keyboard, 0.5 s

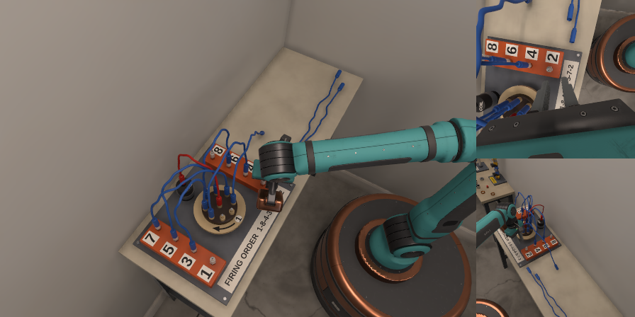R 114 864 483, 4 94 33, 99 1 -14, 24. Camera 1014, 2 84 54, 100 -2 0

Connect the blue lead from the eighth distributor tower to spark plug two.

> d43 r2 w85 k10 e48 j9
